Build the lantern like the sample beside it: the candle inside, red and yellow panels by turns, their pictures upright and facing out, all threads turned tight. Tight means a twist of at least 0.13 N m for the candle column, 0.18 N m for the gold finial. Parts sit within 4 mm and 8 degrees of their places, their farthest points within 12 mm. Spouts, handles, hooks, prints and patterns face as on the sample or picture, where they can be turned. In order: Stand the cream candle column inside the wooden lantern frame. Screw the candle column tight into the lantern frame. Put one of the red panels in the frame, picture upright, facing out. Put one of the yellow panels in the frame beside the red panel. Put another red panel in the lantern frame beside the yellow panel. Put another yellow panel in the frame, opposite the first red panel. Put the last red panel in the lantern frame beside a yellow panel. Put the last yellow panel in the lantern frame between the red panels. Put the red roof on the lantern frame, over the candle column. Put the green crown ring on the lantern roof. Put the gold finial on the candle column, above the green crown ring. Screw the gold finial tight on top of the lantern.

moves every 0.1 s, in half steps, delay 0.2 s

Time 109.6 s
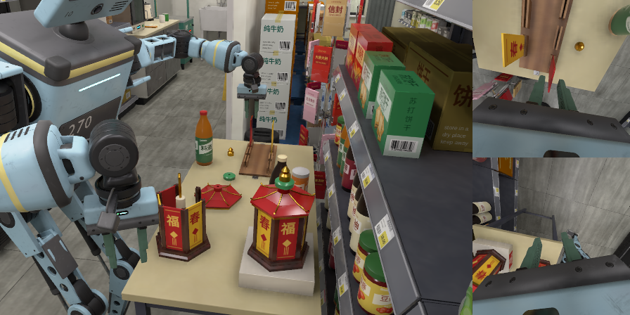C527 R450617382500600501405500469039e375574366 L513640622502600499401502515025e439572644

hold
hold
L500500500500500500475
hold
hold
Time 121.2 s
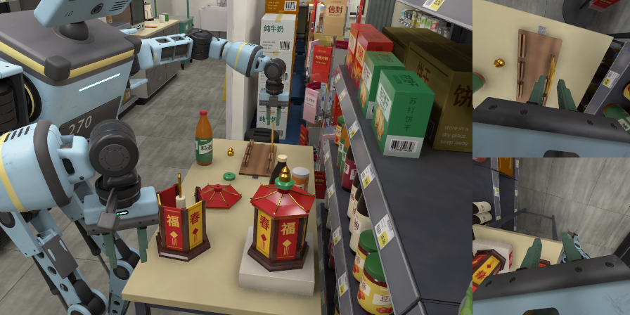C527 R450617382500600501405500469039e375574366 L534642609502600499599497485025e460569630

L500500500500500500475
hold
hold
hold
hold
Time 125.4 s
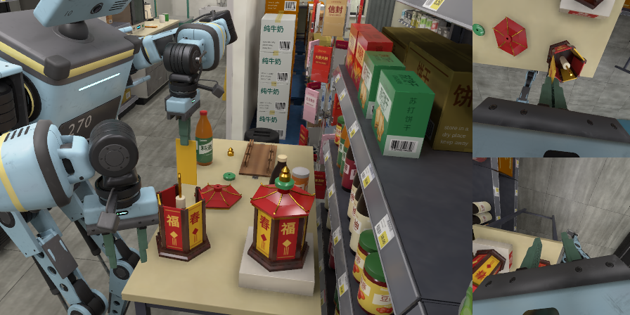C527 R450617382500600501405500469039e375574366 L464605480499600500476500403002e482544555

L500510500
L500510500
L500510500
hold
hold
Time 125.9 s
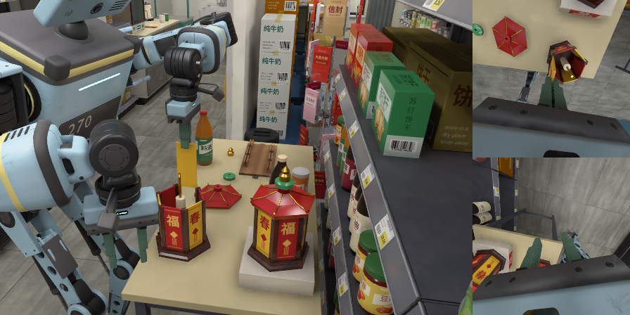C527 R450617382500600501405500469039e375574366 L464607480499600500476500403002e483546555

hold
L500512500
L500528500
L500554500
L500572500e507530492
L500586500e508538491
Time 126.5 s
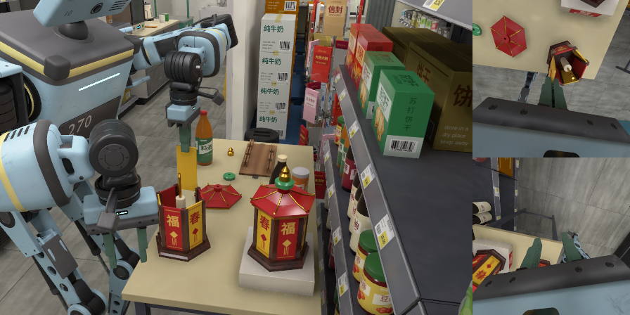C527 R450617382500600501405500469039e375574366 L464610480499600500476500403002e483548554

L500588500e508544491
L500582500e506544490
L500570500e503536490
L500550500
L500528500
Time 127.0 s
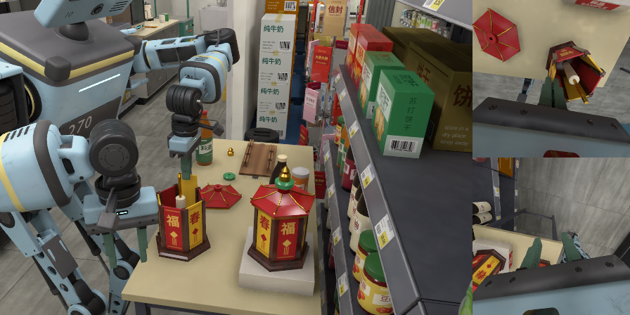C527 R450617382500600501405500469039e375574366 L464632480499600500476500403002e485558552

L500514500
hold
L500502500
hold
L500500500
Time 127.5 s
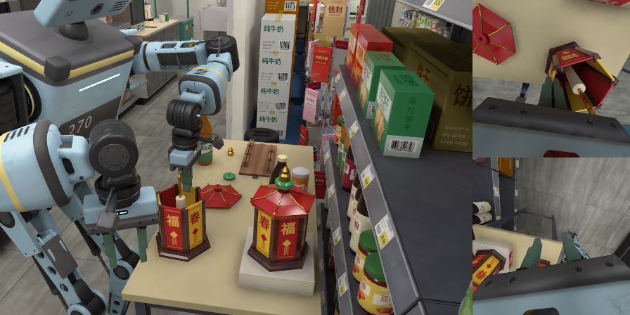C527 R450617382500600501405500469039e375574366 L464639480500600500476500403002e486562550

hold
hold
hold
L500500500500500500523
hold
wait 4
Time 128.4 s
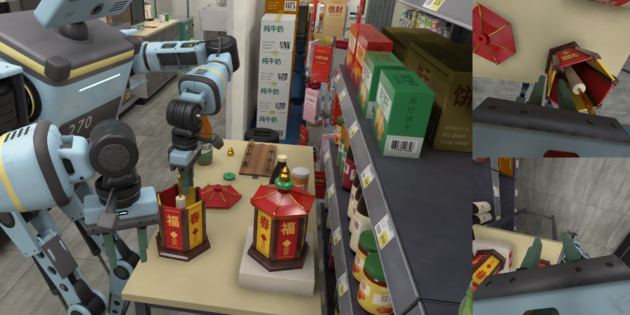C527 R450617382500600501405500469039e375574366 L464639480500600500476500403025e486562551

hold
L500488500500500500526
L502476504
L511462521
L520458545
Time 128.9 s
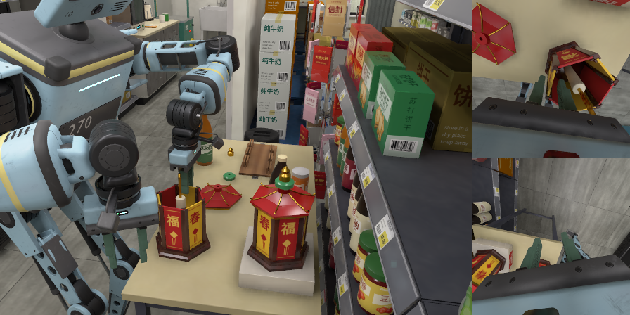C527 R450617382500600501405500469039e375574366 L464638480500600500476500403031e486562551

L533480576
L544512601e507502605
L548536611e502510613
L547544608e494518606
L545554604e488528605
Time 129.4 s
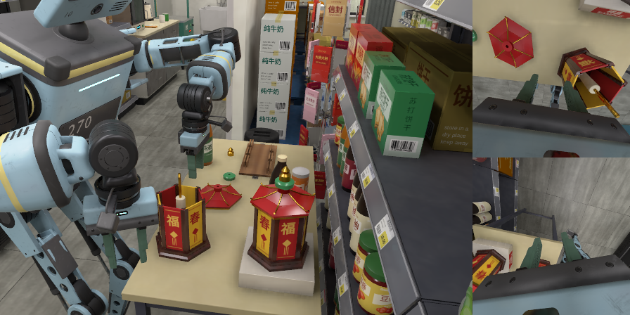C527 R450617382500600501405500469039e375574366 L471633495500600500476500403051e487559568

L542562598e484532593
L533570576e486534566
L524570554
L512554526
L504536509
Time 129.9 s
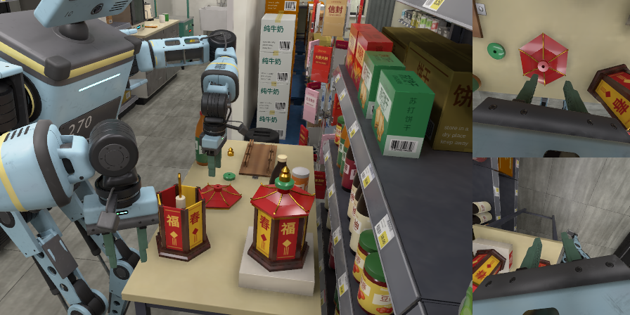C527 R450617383500600501405500469039e375574366 L482648521499600500476499403051e484566593

L500518500
hold
hold
hold
L500506500
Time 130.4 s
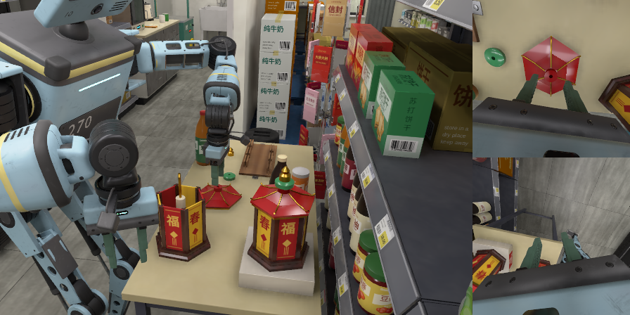C527 R450617382500600501405500469039e375574366 L483657525500600500476500403051e483571595

L502516501
L501528503
L499534502
L500530500
L500522500
hold
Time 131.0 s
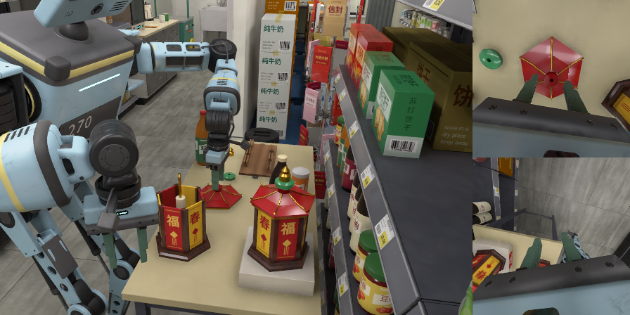C527 R450617382500600501405500469039e375574366 L483662525500600500476500403051e483574594

hold
hold
L500500500500500500460
L500500500500500500460
L500500500500500500460
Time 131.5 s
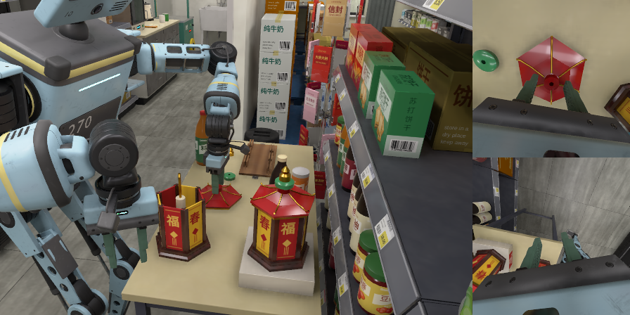C527 R450617382500600501405500469039e375574366 L483665525500600500476500403047e484575594

L500500500500500500468
hold
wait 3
L500490500
L498476499
L499452497e499470506
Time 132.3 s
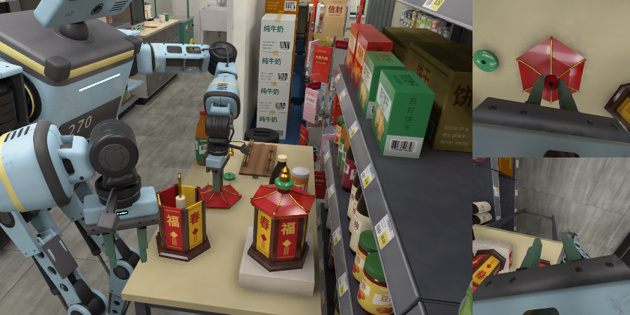C527 R450617382500600501405500469039e375574366 L483665525500600500476500403027e484575594

L500432496e498458508
L498414492e496452507
L495404485e496452502
L492402479500502500500e498452496
L489404472500504500500e499452483
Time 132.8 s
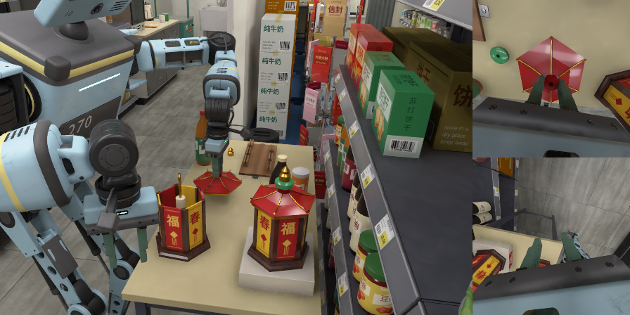C527 R450617382500600501405500469039e375574366 L483648524500600500476500403027e483567596

L485406463500504500500e500450477
L483412455500504500500e502452466
L479422445500506500500e504458451
L477426437500508500500e504460439
L472434430500508500500e504462432
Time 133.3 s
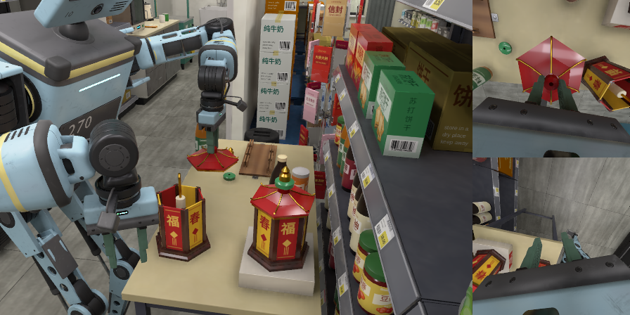C527 R450617382500600501405500469039e375574366 L479622513500600500472500404027e483552588

L470446426500508500500e501468426
L472460427500508500500e501478426
L475472436500508500500e499486436
L482482452e497488451
L488488469e497492470
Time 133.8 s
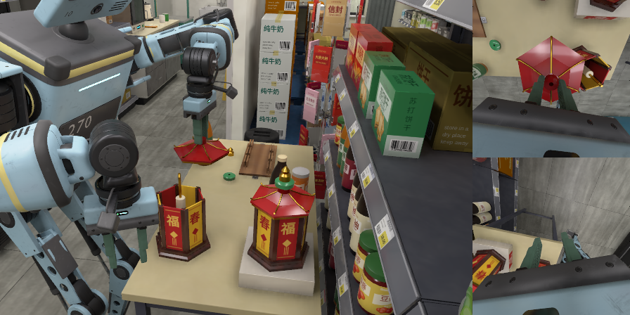C527 R450617382500600501405500469039e375574366 L472609496500600500466500406027e484545573

L494492487498502499500e498496485
L498498496e500502496
hold
hold
L499492497
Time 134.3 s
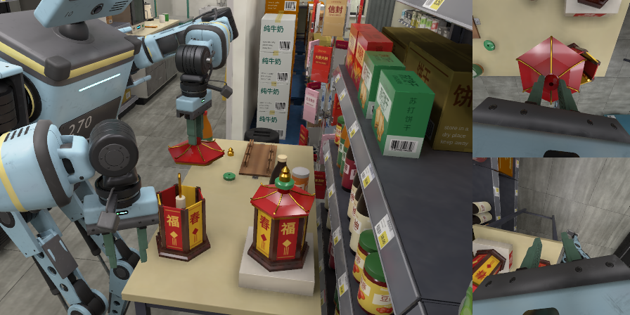C527 R450617382500600501405500469039e375574366 L470607490500600500464500407027e483544565

L496486491
L489484472500504500500
L481488451500506500500e491490445
L472498430500508500500e488494427
L470506419500508500500e485504416
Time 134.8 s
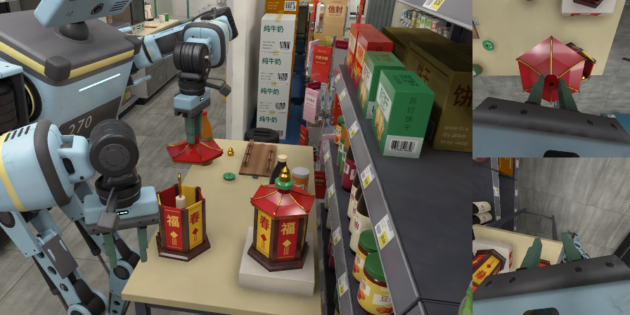C527 R450617383500600501405500469039e375574366 L468605484500600500462500408027e482543559

L470514426499508502500e486510426
L475514441500506500500e485508440
L487514464498504499500e490508462
L495518485e499512483
L500506496e500504496
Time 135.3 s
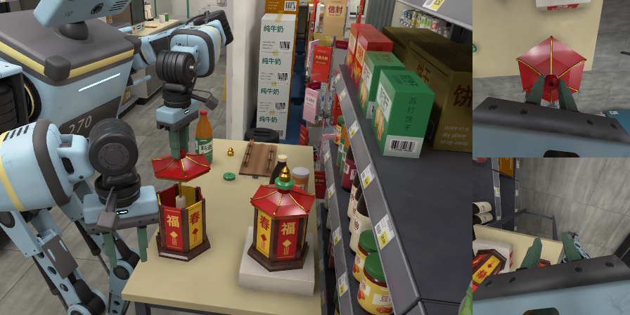C527 R450617382500600501405500469039e375574366 L461608468500600501456500410027e479544543

hold
L499500502
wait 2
L500502500
L500504500
L500508500
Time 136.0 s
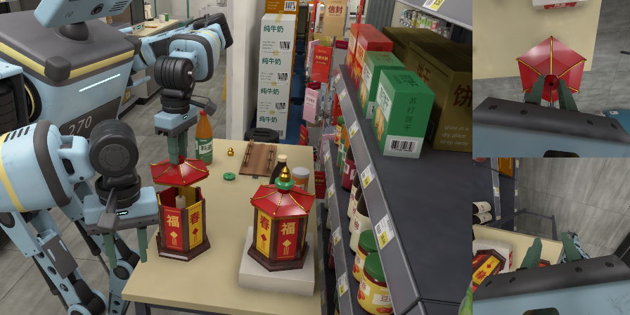C527 R450617382500600501405500469039e375574366 L461610467500600500456500410027e479545541

L500508500
L500510500
L500510500
L500510500
L499510502
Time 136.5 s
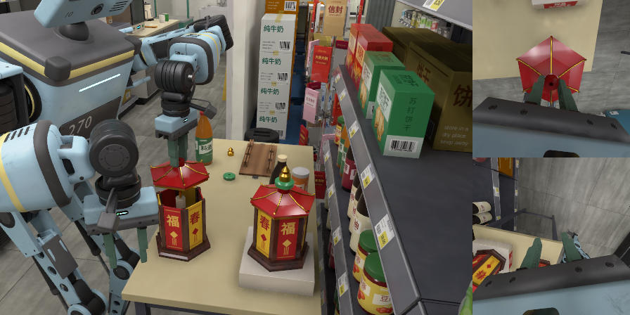C527 R450617382500600501405500469039e375574366 L461612467500600500456500410027e480547541

L499510502
L500510500
L501510498
L498510499
L498508499
